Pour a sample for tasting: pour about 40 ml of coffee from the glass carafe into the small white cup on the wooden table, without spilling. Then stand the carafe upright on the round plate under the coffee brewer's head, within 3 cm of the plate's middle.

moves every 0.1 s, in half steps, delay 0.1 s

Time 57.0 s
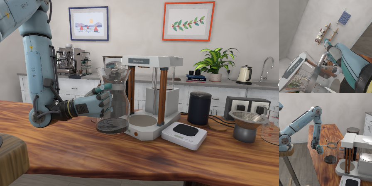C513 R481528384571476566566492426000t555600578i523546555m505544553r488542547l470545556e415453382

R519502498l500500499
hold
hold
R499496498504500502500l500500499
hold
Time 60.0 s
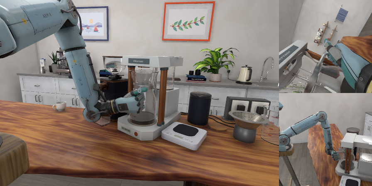C513 R510533412573468560563499422000t555600578i523546555m505544553r488542547l471542553e433462390

Rt508496502i500518542m500517548r500512546l499516532
Rt509496502i500532544m500540553r499538554l497527534
R499498496i501538530m500541536l496530522
Ri501521511m500526513r499524514l498516508
Ri501510503m500510502r500510503l499504501
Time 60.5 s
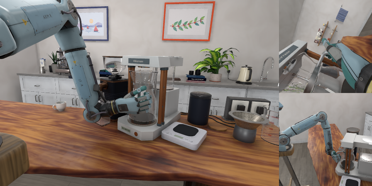C513 R510533412573467560563499422000t564596580i522571602m505574609r487568603l469565590e433463390

Ri500502500
R499498493
R499498480
R498496466
R497496454
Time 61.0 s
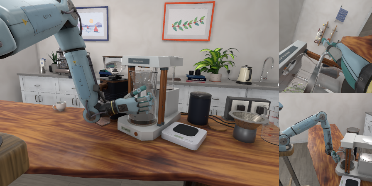C513 R510533411573467560563499422000t564596580i523580605m505584611r487578606l468569591e433463390

R495494443
R497490431
R496484421
R497480413
R496480411
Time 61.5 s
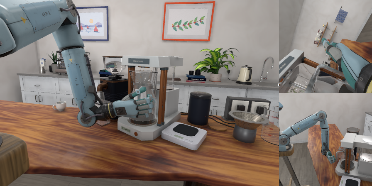C513 R509532398573467560563499422000t564596580i523580605m505584611r487578606l468569591e433460389

R496480414
R496482427
R497486444
R498490466
R499494483
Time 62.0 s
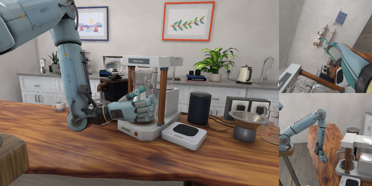C513 R508528381573468560563499422000t564596580i523580605m505584611r487578606l468569591e432458388

hold
hold
hold
hold
R499500498
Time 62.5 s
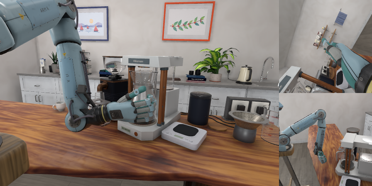C513 R508528380573467560563499422000t564596580i523580605m505584611r487578606l468569591e433458388

hold
R499500498
R499500498
hold
hold
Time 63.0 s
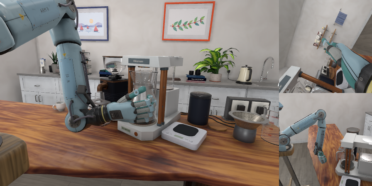C513 R508528380573467560563499422000t564596580i523580605m505584611r487578606l468569591e432458388

hold
hold
hold
hold
hold
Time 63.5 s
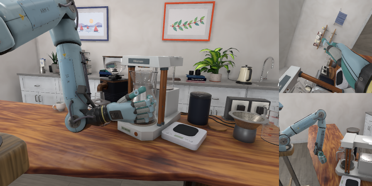C513 R508528380573467560563499422000t564596580i523580605m505584611r487578606l468569591e432458388

hold
hold
hold
hold
hold
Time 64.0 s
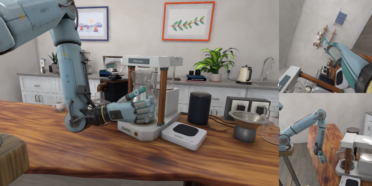C513 R508528380573467560563499422000t564596580i523580605m505584611r487578606l468569591e432458388

hold
hold
hold
hold
hold
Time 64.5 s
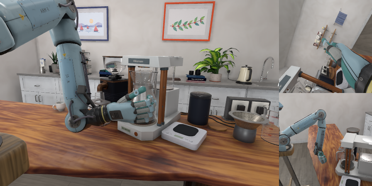C513 R508528380573467560563499422000t564596580i523580605m505584611r487578606l468569591e432458388

done
